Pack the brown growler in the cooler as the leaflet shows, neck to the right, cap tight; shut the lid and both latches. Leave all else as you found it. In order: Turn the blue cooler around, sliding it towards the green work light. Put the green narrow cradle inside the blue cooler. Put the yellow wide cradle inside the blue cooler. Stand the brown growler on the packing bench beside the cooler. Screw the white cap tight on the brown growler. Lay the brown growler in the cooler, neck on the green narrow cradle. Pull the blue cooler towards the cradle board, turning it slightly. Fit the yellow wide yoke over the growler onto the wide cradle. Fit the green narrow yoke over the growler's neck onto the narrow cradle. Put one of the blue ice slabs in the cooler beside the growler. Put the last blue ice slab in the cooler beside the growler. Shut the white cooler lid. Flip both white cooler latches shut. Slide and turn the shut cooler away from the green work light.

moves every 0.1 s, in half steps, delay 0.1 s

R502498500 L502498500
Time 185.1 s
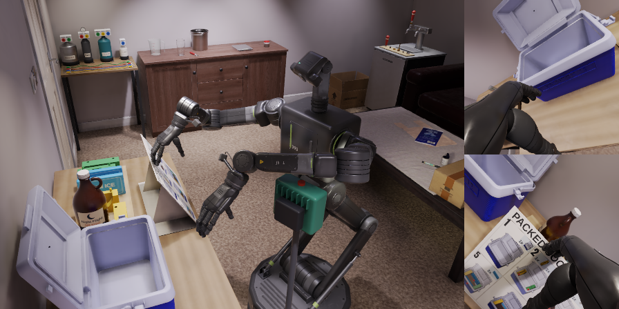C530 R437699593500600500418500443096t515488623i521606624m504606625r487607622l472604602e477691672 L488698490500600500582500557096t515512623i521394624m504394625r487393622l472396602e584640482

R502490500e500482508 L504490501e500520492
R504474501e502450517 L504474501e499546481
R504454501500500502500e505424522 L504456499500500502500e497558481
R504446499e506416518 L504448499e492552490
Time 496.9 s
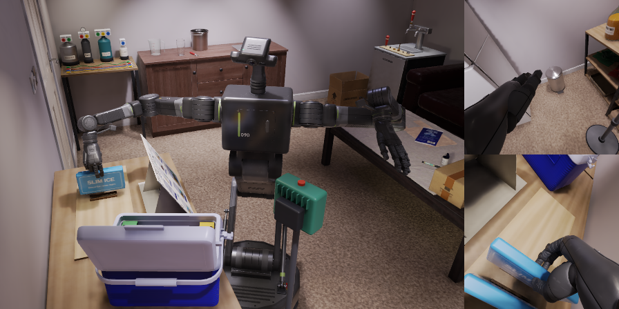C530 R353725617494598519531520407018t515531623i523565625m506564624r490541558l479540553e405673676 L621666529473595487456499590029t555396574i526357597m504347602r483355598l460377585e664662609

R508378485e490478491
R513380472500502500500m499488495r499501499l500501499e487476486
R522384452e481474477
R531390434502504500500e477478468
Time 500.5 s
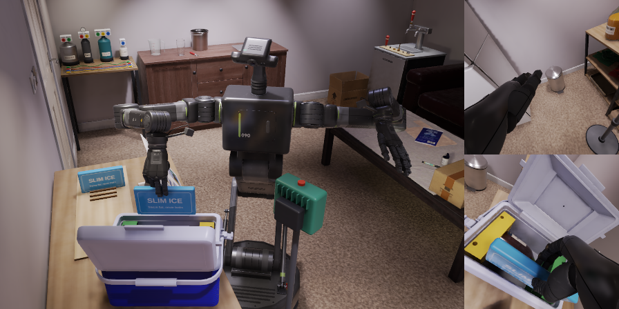C530 R445682514500598519500519402018t515531623i523565625m506564625r490543556l478542551e400651590 L621666528472595488456499590029t555396574i526357597m504347602r483355598l460377585e664662610

hold
R500496502
hold
R500500502
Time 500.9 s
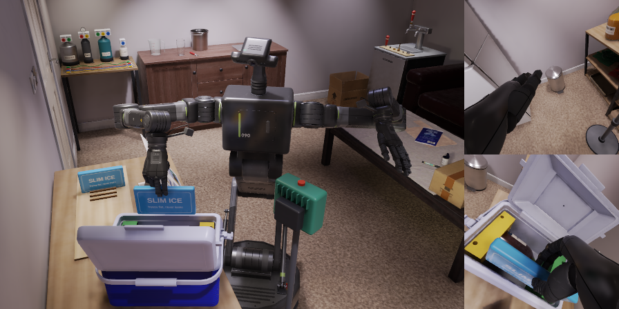C530 R445682514500598519500519402018t515531623i523565625m506564625r490543556l478542551e400651590 L621666528472595488456499590029t555396574i526357597m504347602r483355598l460377585e664662610

R500518500
R500540500500500502500
R500562500e497516503
R500574502501500504500e497520503
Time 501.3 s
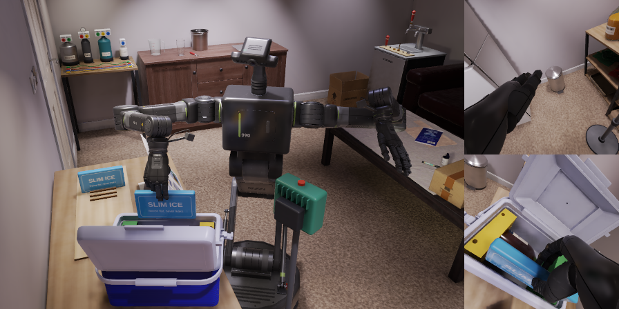C530 R445690514499598519500519402018t515531623i523565625m506564625r490543556l478542551e400653591 L621666528472595488456499590029t555396574i526357597m504347602r483355598l460377585e664662610

R500580502503500503500e498524501
R500582500506500501500e501526496
R499574496512500501500e508522484
R500564494518500500500e515518473
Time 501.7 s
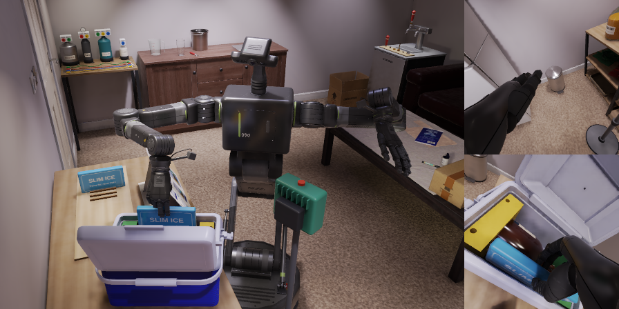C530 R445706514498597523500523403018t515531623i523565625m506564625r490543556l478542551e400658590 L621666528473595488456499590029t555396574i526357597m504347602r483355598l460377585e664662610

R500554492523500500500e521514464
R500544492525500500500
R500538492525500500500
R500540494527500500500
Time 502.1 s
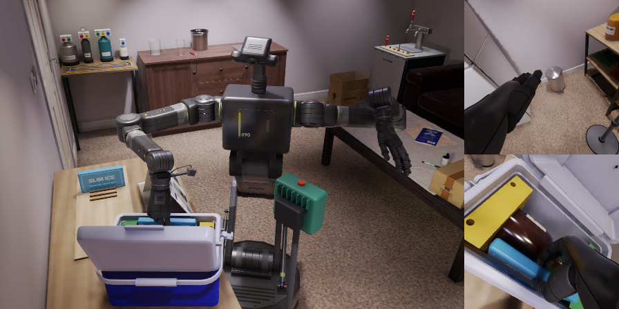C530 R445718512498591541500541409018t515530624i523564624m506564624r490543556l478542551e404661583 L621666528473595488456499590029t555396574i526357597m504347602r483355598l460377585e664662610

R500536494525500500500
R499528496520500501500t501524490i499490497
R500516502
hold
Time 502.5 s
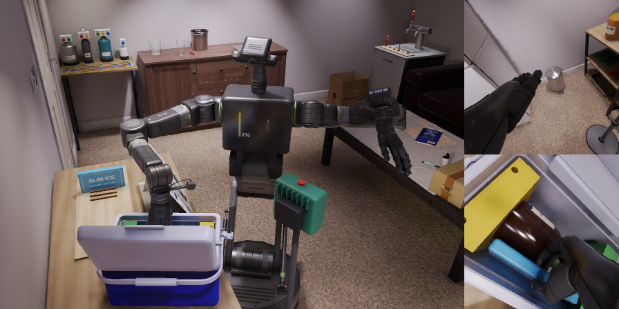C530 R445722511497586550499550414019t515529624i523563624m506563623r490543556l478542551e409663577 L621666528472595488456499590029t555396574i526357597m504347602r483355598l460377585e664662610

hold
hold
hold
R500496500500500500500
Rt502527490i499492498m500490497
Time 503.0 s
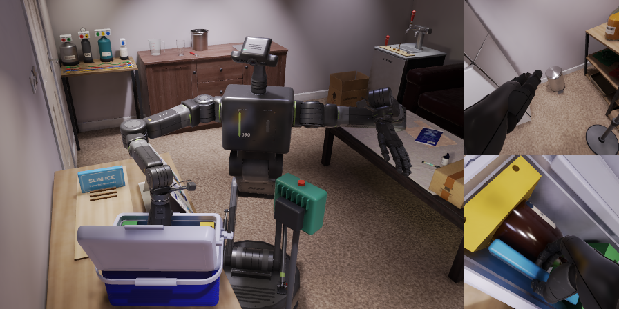C530 R445723511497587550499550413019t515529624i523563624m506563624r490543556l478542551e409664577 L621666528472595488456499590029t555396574i526357597m504347602r483355598l460377585e664662610

hold
hold
R500498502t501516495i500495499m500493498
Rt500502500i500499500m500499500
Rt500499500i500501500m500501500
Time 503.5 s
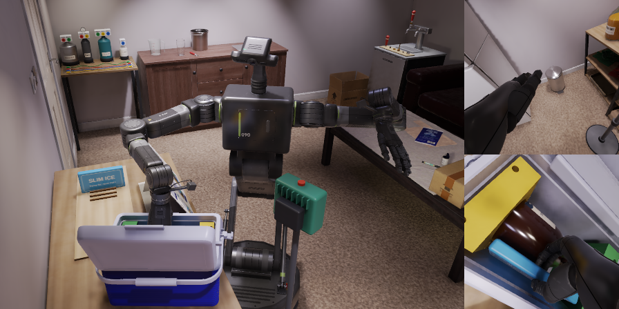C530 R445723511497587549499549413020t515528624i523564624m506564624r490543556l478542551e409664577 L621666528472595488456499590029t555396574i526357597m504347602r483355598l460377585e664662610

Rt500499500i500501500m500502500
Rt500499499i500501499m500502499
Rt500498500i500502500m500502500r500499501l500499501
Ri500501501r500499502l500499502
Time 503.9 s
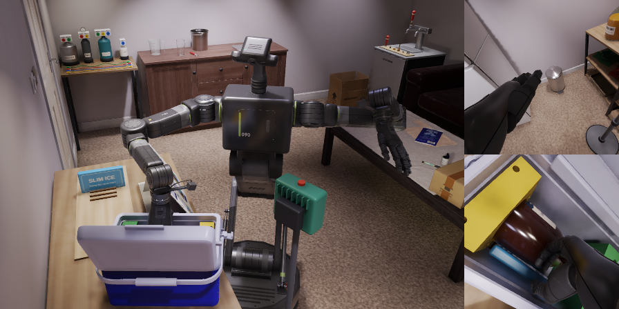C530 R445723511497587550499550413023t515526624i523565624m506565624r490543556l478541551e409664577 L621666528472595488456499590029t555396574i526357597m504347602r483355598l460377585e664662610

Ri500500501
R498494500t500499500i500499500m500502501r500499502
R497482497l501500501
R497468495496500499500r500500502l501500502
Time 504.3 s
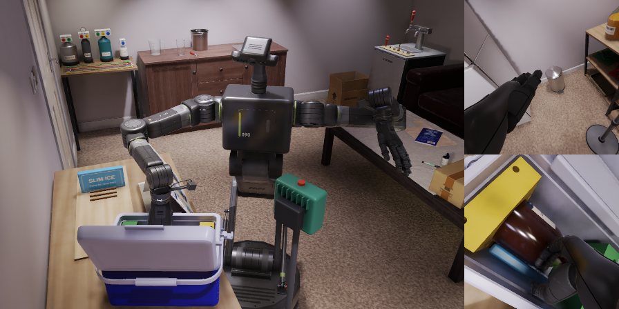C530 R445721511497587550499550413026t515525624i523565624m506567625r490542559l478541553e409663577 L621666528472595488456499590029t555396574i526357597m504347602r483355598l460377585e664662610

R498454491490500500500i500502500r500500502l500500503
R499442487485500500500i500502501l500500503
R498424483482500500500i500502501m500501501r500500502
R490418489478498499500r500500502l500500502
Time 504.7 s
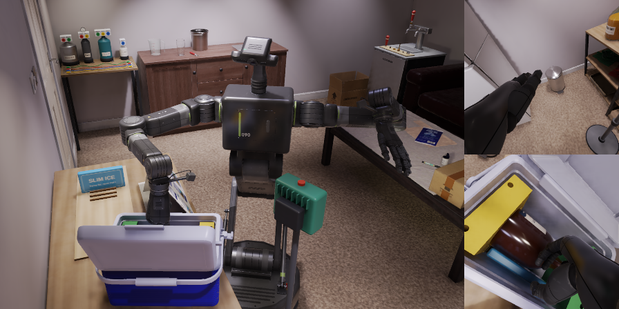C530 R445710508497591542499542409027t515525624i523567625m506567625r490542561l478540556e408659578 L621666528472595488456499590029t555396574i526357597m504347602r483355598l460377585e664662610

R471422507475498500500i500501500
R447438532478496499500r500500502e453480571
R415462559480494497500r500500502l501500501
R396486579484492496500
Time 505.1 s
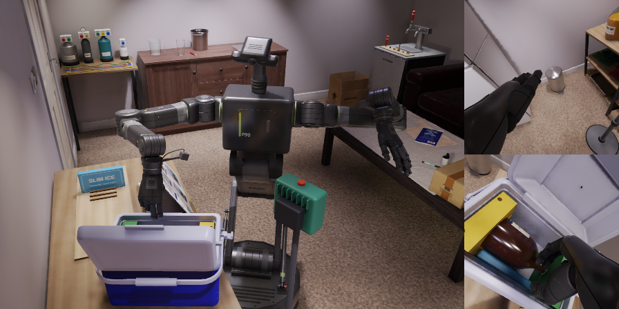C530 R436698512497596526502527404028t515525624i523568625m506568626r490542563l478540558e399656592 L622666528472595488456499590029t555396574i526357597m504347602r483355598l460377585e664662610

R389496588486492497500r500500502
R395500591488492497500r500499501l500499501
R406502596488492497500r500499501
R412506604488492497500r500499501
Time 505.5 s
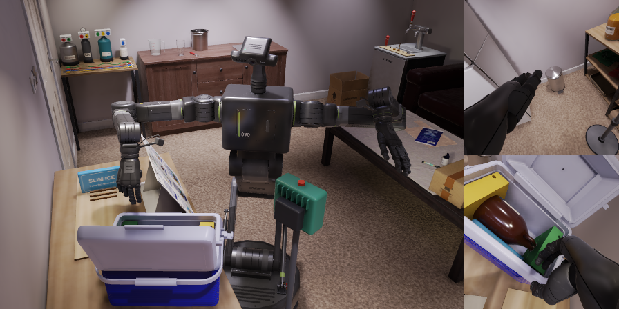C530 R414698531498599517508517402028t515525624i523568625m506568626r490541565l478540559e390658620 L621666528472595488456499590029t555396574i526357597m504347602r483355598l460377585e664662610

R419510610488492497500
R422514613488492497500
R424516615488492497500e524502642
R424516615488492497500e535506630
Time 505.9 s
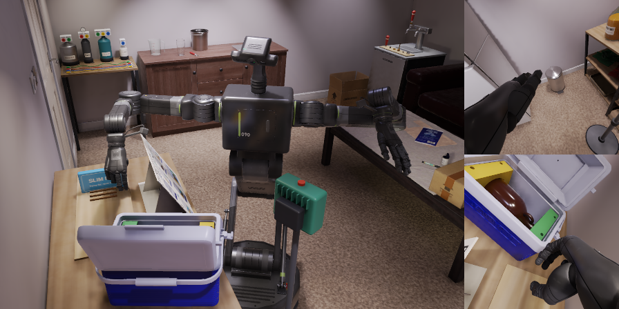C530 R398700554499600508514508401028t515525624i523568625m506568626r490540566l478539559e392658650 L621666529472595487456499590029t555396574i526357597m504347602r483355598l460377585e664662610

R426514614488492497500e543510618
R424516613488492497500e549512609
R424516613488492497500e548520588
R427518612488492497500
